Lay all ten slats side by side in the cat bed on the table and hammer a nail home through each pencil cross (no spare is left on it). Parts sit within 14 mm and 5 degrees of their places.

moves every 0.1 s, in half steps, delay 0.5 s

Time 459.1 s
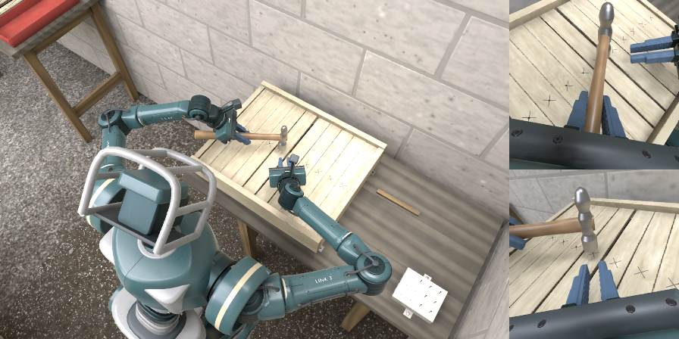C559 R513777424496549587600500505016e561739317 L484769440565576497496499400021e376747445

L437660504499498551500e496516495
L493494500499500497500
L518438497499502474500
L518458497499502471500
L513468498498502476500
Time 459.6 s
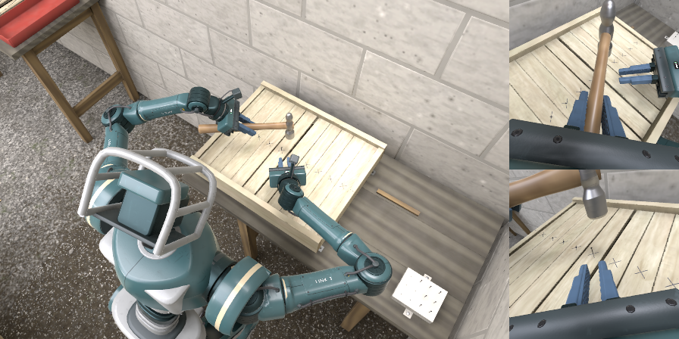C559 R513777424496549587600500505016e561739317 L483773440557582499497500400021e380747445

L517446499500500477500
L536394498500500469500
L543380498499500471500
L488540500501500522500
L428708503503498572500e507520497
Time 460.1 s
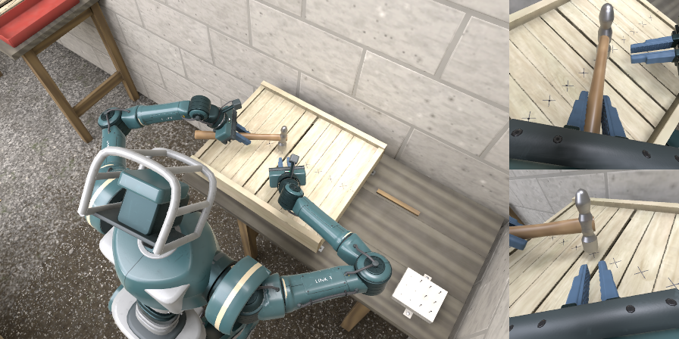C559 R513777424496549587600500505016e561739317 L485769440566575497496500400021e376747444

L440660503501498552500
L493496500499500497500
L516438496499502474500
L515456498499502471500
L513468498498502476500
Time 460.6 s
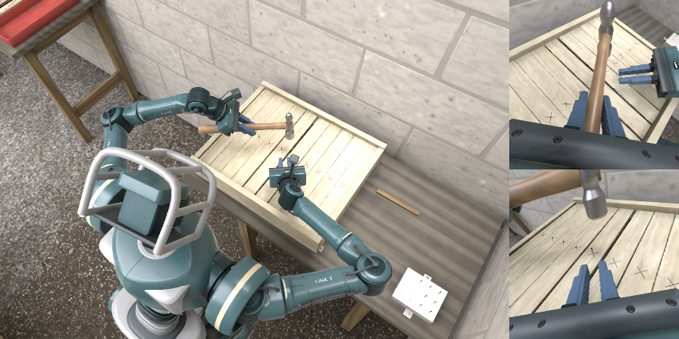C559 R513777424496549587600500505016e561739317 L484773440558582498497500400021e379747445

L518446501499500478500
L536396498499500471500
L543380498500500469500
L488538500502500520500
L426710502501498571500e505520496
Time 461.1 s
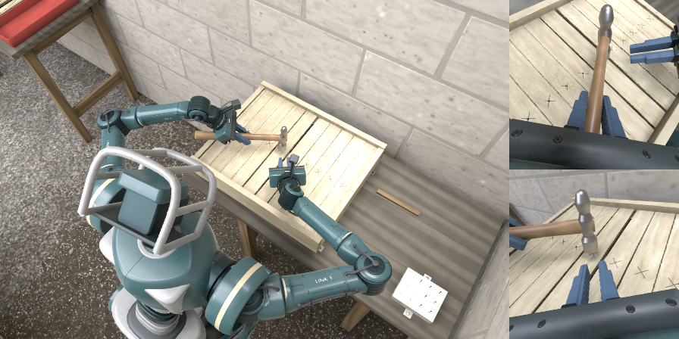C559 R513777424496549587600500505016e561739317 L485769440567574497496500400021e375748444

L437666504500498549500e485518493
L491504499501500491500
L518432497500502469500
L523442497498502473500
L512458500498500480500
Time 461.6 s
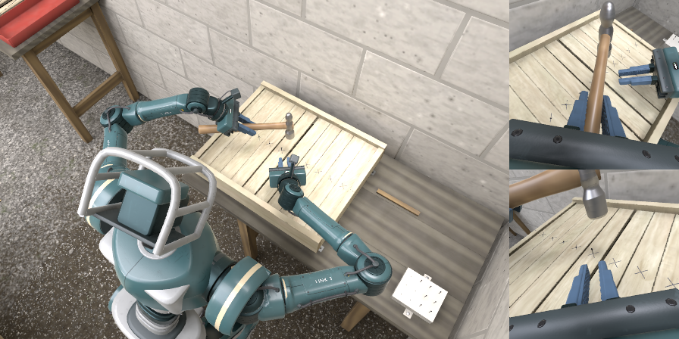C559 R513777424496549587600500505016e561739317 L484773440559581498497500400021e379747445

L502464501500500484500
L496478500
L498490499500500496500
hold
hold
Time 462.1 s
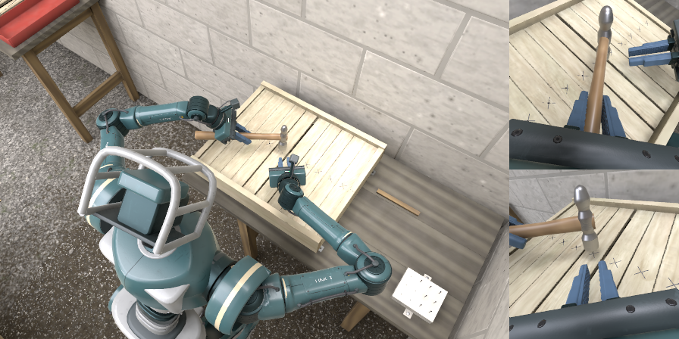C559 R513777424496549587600500505016e561739317 L485768440569573497496499400020e375747444

L533426499500500481500
L552392499499500474500
L500536500502500520500
L428712503500500573500e511520497
L440656503499500551500
L494494499500500496500
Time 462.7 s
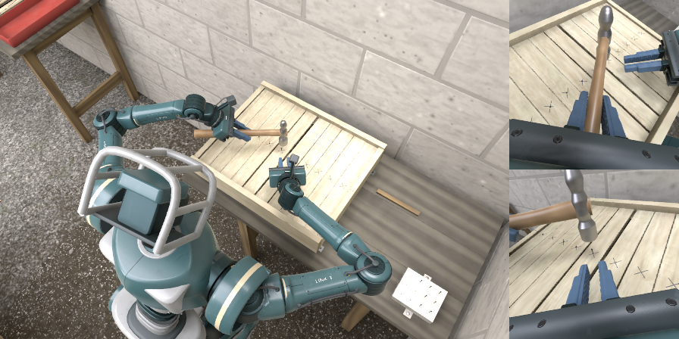C559 R513777424496549587600500505016e561739317 L485765440571571497497500400020e375746444

L516436496501500472500
L515458498499500471500
L512468500498500476500
L519446500499500478500
L536396498501500472500
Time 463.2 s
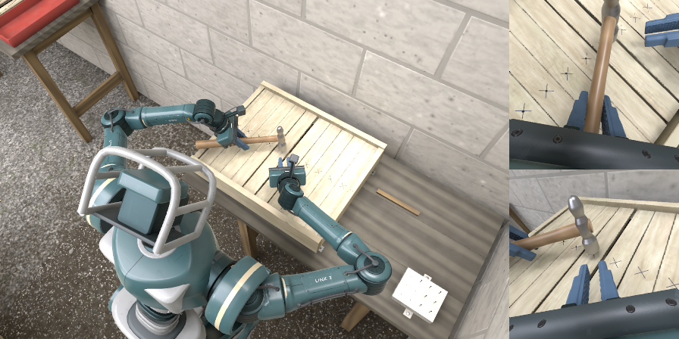C559 R513777424496549587600500505016e561739318 L482778441555583498497500400021e377747445

L543382498501500472500
L488538500501500522500
L426708502501500571500e507516497
L441656501500500549500e496518495
L494498499499500497500e492500498
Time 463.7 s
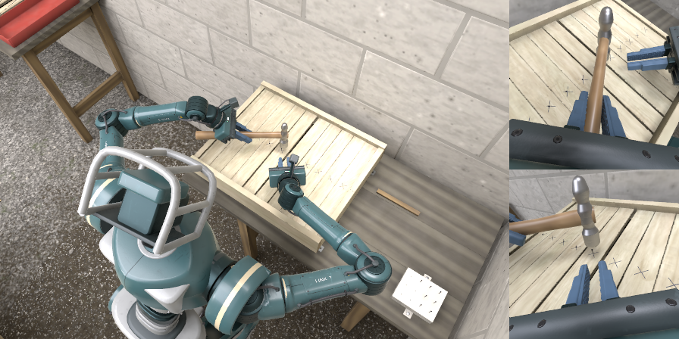C559 R513777424496549587600500505016e561739317 L487765440572570497497499400020e376747445

L517436499499500474500e488494497
L514456499499502471500e478500494
L512468500498502476500
L517448499500500477500
L537394497502500471500
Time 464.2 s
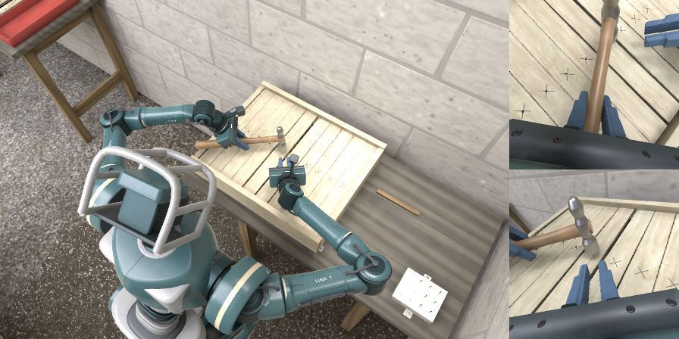C559 R513777424496549587600500505016e561739318 L482778441556583498497500400021e377748445

L543380498501500472500
L490538501501500522500
L428710503500498573500
L438660502499500551500
L494496499499500497500e489494498
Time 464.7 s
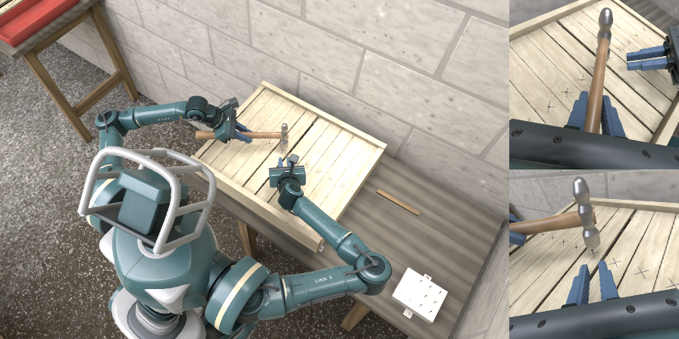C559 R513777424496549587600500505016e561739317 L487765440572569497497500400020e375746445

L516436496499502474500
L515458498499502471500
L512470500498500476500
L518446501500500477500
L536394498502500471500
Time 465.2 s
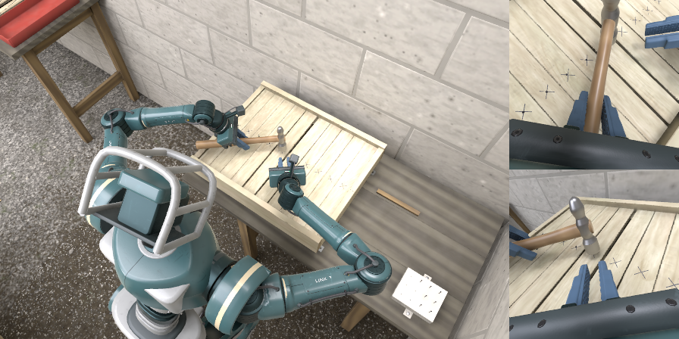C559 R513777424496549587600500505016e561739318 L482778441557582498497500400021e377748445

L544380496501500472500
L490536501501500522500
L426710502501498571500e502518497
L435666503500500547500
L491500499499500490500
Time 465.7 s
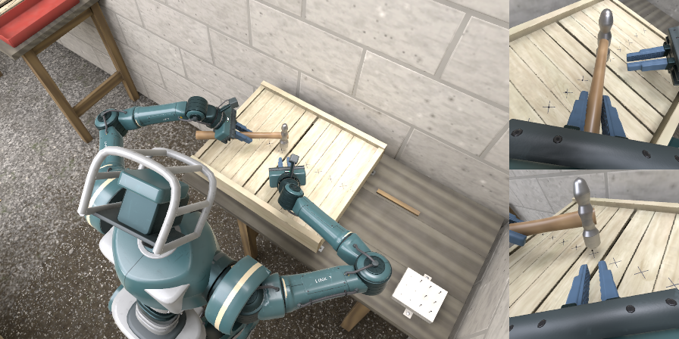C559 R513777424496549587600500505016e561739317 L487765440573569497496500400020e375747444

L518434497500500469500
L523444497499500474500
L512458500498502480500
L502462501500502484500
L496478500
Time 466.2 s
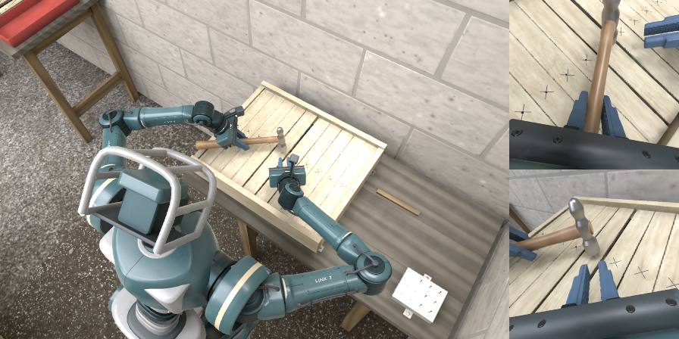C559 R513777424496549587600500505016e561739318 L482779441559581498497500400021e375748444

hold
hold
L535422500498498480500
L554382500499500474500
L500530500502500520500
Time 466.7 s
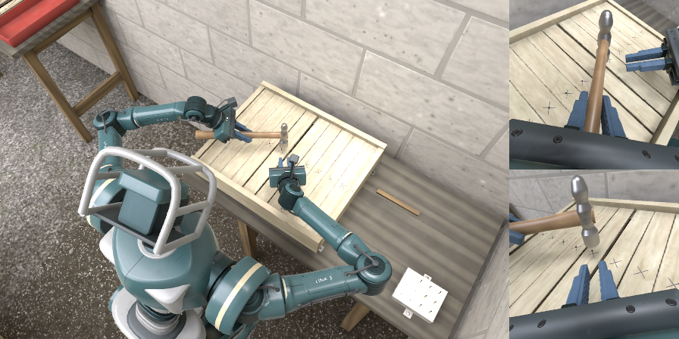C559 R513777424496549587600500505016e561739317 L485767440572569497496500400020e372747444

L428712503500500573500e507520497
L438660502499500551500
L494498499499500497500
L518440497499500474500
L515458498501502472500
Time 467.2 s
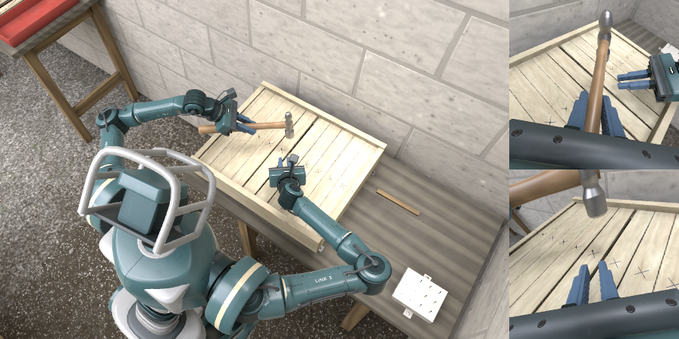C559 R513777424496549587600500505016e561739317 L491753440578563498496501400020e378745445

L512468500500502477500
L517446499500500477500
L539392498500500469500
L546376498499500471500
L490534501501500522500
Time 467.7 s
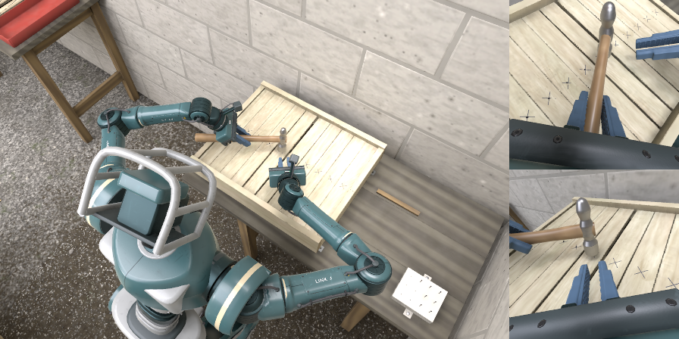C559 R513777424496549587600500505016e561739317 L484772441565576498497500400021e374748444

L425708504500498573500e504516498
L438660502499500551500
L491500499499500497500
L516440496501502472500
L515458498500502469500
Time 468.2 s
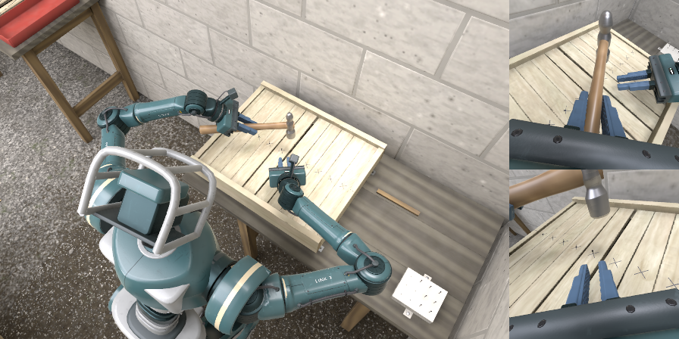C559 R513777424496549587600500505016e561739317 L492753440578562498496501400020e378745445

L513468498498502476500
L517446499499500478500
L539392498501500472500
L546374498501500472500
L490532501501500522500
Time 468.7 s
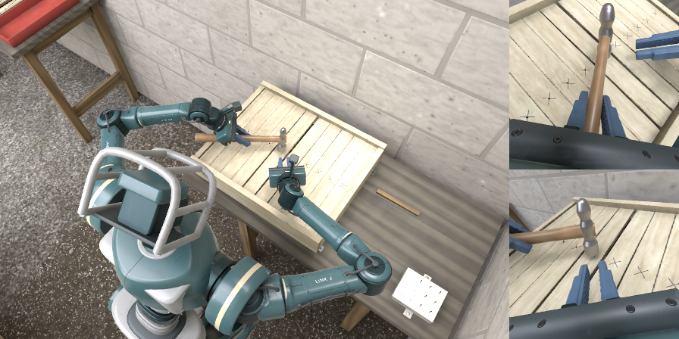C559 R513777424496549587600500505016e561739317 L484772441566575498497500400021e374748444

L425708504501498571500e502516497
L437660504500498549500
L491498499500500496500
L516442496499502474500
L515460498499502471500
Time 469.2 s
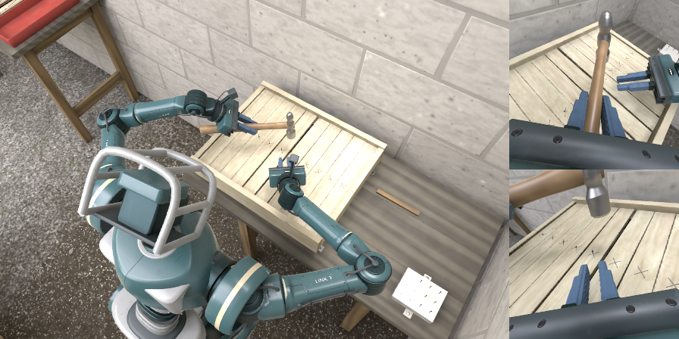C559 R513777424496549587600500505016e561739317 L492753440579562497496501400020e378745445

L512470500498500476500
L519446500499500478500
L539390498499500471500
L548372499501500472500
L490532501502500520500
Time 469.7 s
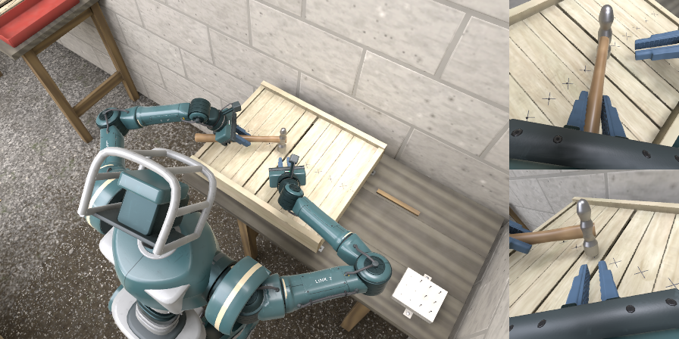C559 R513777424496549587600500505016e561739317 L484772441567574498497500400021e373748444

L426706502502500569500e500518496
L435666503500500547500
L488512500499500490500
L516442496500500469500
L520444498501500472500
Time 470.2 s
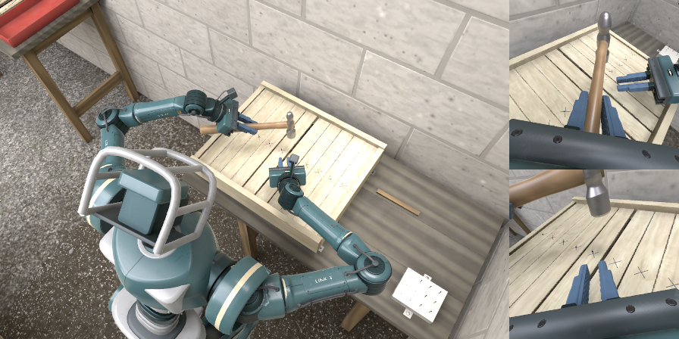C559 R513777424496549587600500505016e561739317 L492753440579561498497501400020e378745445

L513458498500500481500
L500464500499500486500
L496478500
L497490501
hold
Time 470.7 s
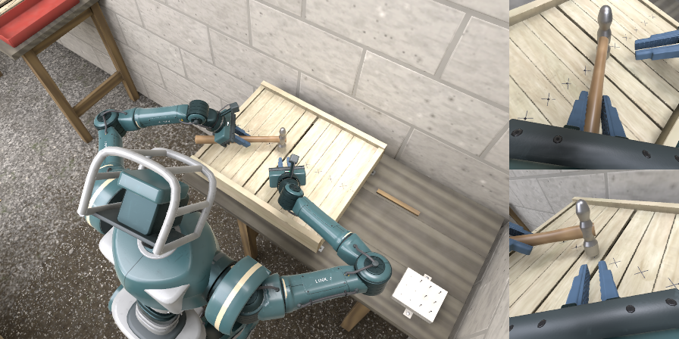C559 R513777424496549587600500505016e561739317 L484772441569572498497500400021e373748444

hold
L534420497500500481500
L554378496498500476500
L501524498501500522500e530488509
L428708503500500573500e508516498
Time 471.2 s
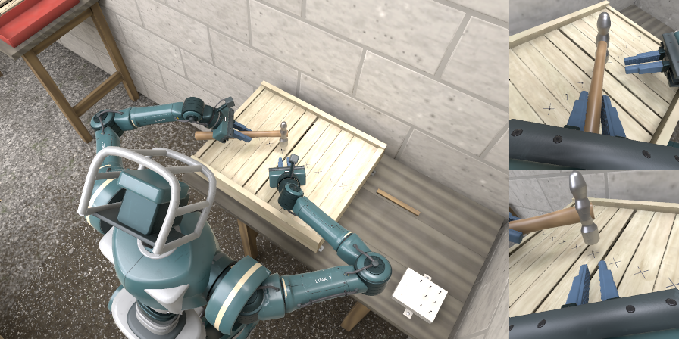C559 R513777424496549587600500505016e561739317 L485767441574567498497500400020e371747443

L434662504500500549500e490518494
L487504499500500496500
L512446496501502472500
L513460498499502471500
L512468500498500476500
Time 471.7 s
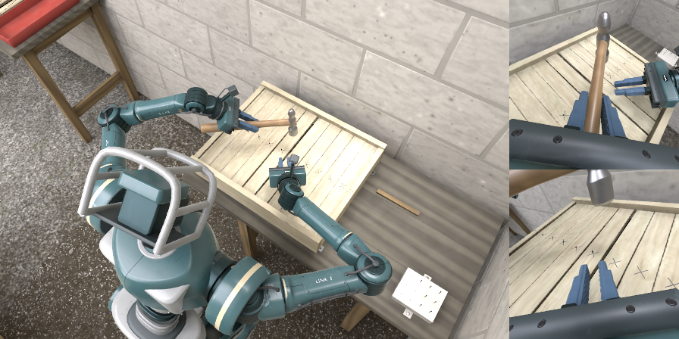C559 R513777424496549587600500505016e561739317 L487766440568573498497500400021e377746445

L517446499499500478500
L539390498501500472500
L548368499501500472500
L491530499501500522500
L426704502501500571500e504516498
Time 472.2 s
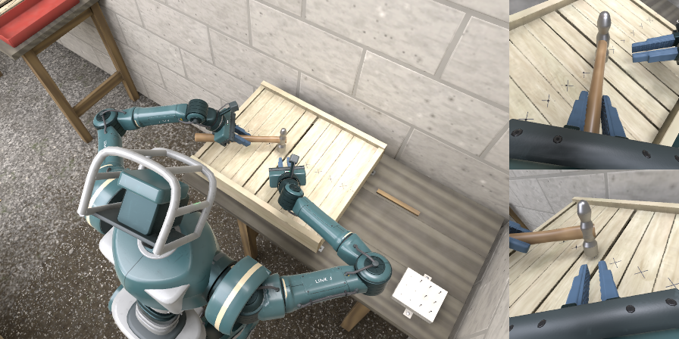C559 R513777424496549587600500505016e561739317 L484772440570572497496500400021e372747443

L435666503499500551500
L490506501500500496500
L515446498501500472500
L515462498499500471500
L512470500498502476500
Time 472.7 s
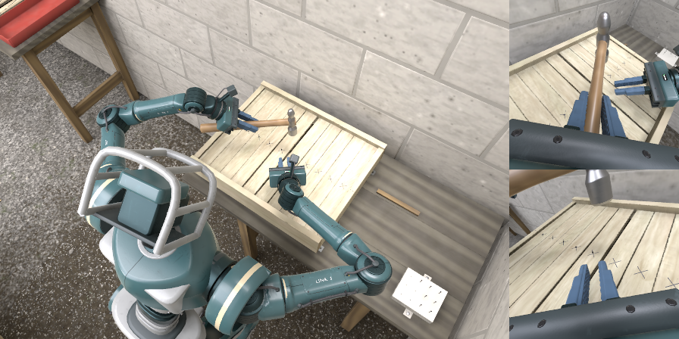C559 R513777424496549587600500505016e561739317 L487766440569572498496500400021e376746445

L516444500500500477500
L539388498501500472500
L549366497501500472500
L493530500501500522500
L426704502501498571500e507516497
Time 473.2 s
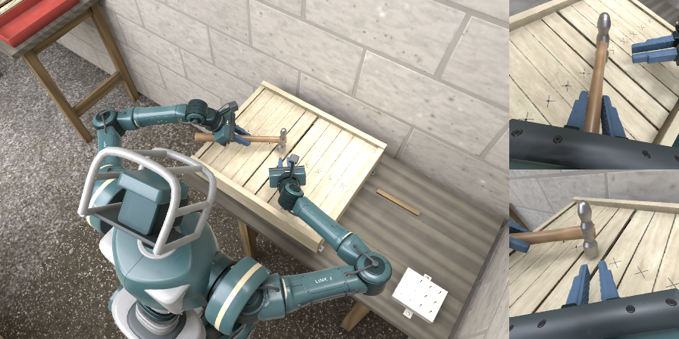C559 R513777424496549587600500505016e561739317 L484772440571571497497500400021e371748443

L435664503499500551500e491512495
L491506499500500496500
L515448498501500472500
L513462498499502471500
L510470499498502476500
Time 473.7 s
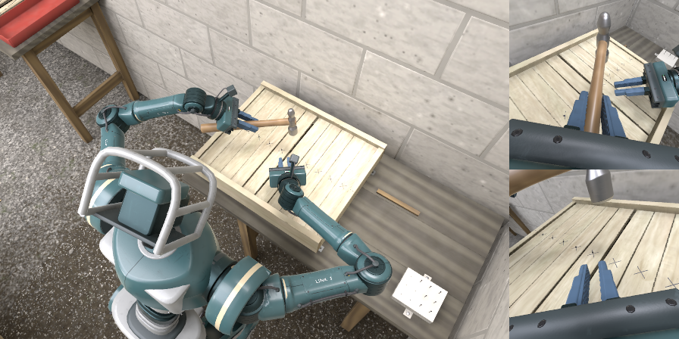C559 R513777424496549587600500505016e561739317 L487765440570571498497500400021e376746445

L518446501500500477500
L540388499499500471500
L550366498499500471500
L494524499501500522500
L425706501501498571500e502514497
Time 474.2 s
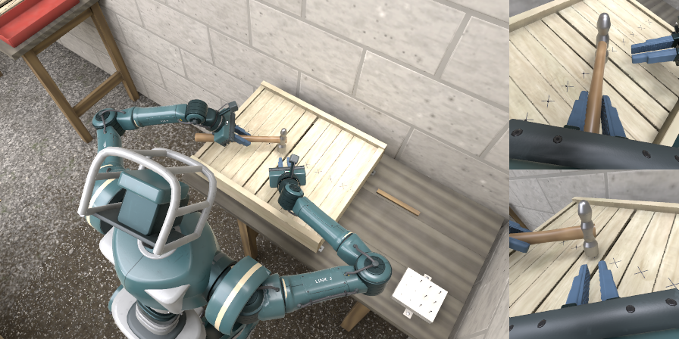C559 R513777424496549587600500505016e561739317 L484772440571570497496500400021e371747443

L432672503500498547500e480520490
L487512502500500488500
L515446498500502469500
L520448498501502472500
L513460498500502481500
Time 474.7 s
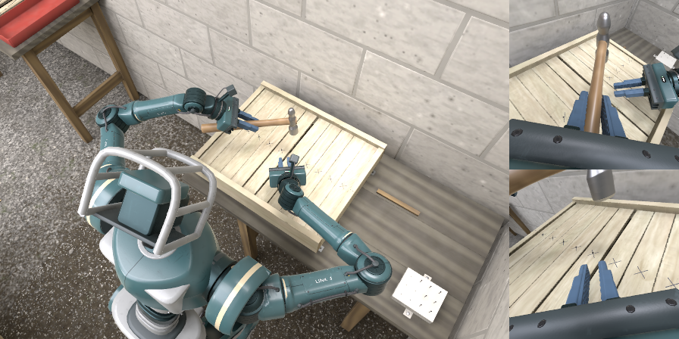C559 R513777424496549587600500505016e561739317 L487765440570571498496500400021e375746445

L500462500499500486500
L496476500
hold
L501494498500500496500
L500496500
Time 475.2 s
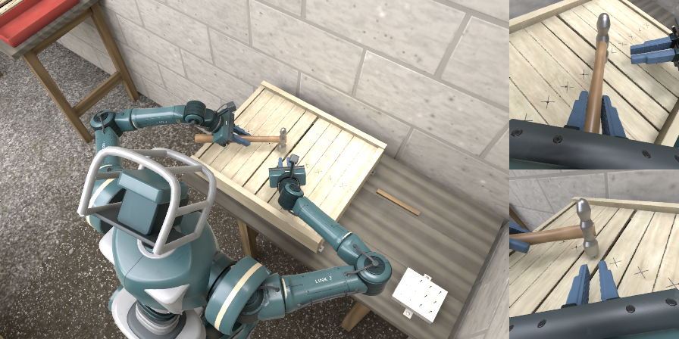C559 R513777424496549587600500505016e561739317 L485771441573568497496500400021e370747443

hold
L506484501500500496500
L536416498500500484500
L551380496500500481500
L497530498501500526500
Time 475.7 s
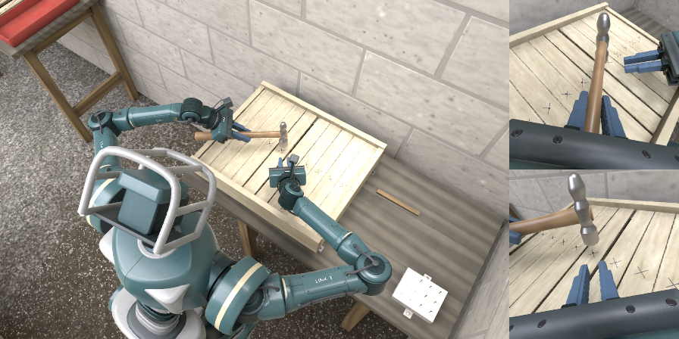C559 R513777424496549587600500505016e561739317 L484767440576565497496500400020e369747443

L428706503500498573500e505516499
L435666503500498549500
L491508499500500496500
L514450497499502474500
L513464498499502471500
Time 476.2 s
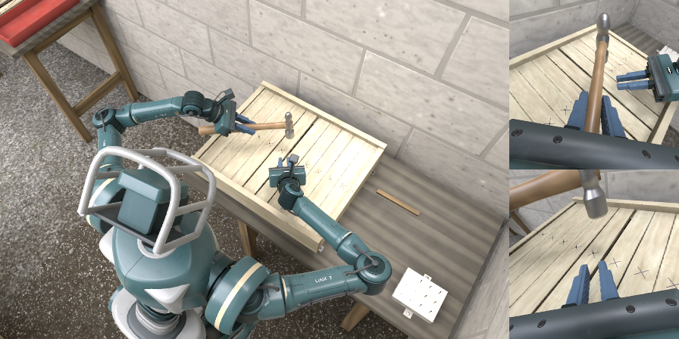C559 R513777424496549587600500505016e561739317 L491753440579561497496501400020e376744445

L510468499498502476500
L519446500499500478500
L540386499501500472500
L550362498501500472500
L493522500502500520500e522490506
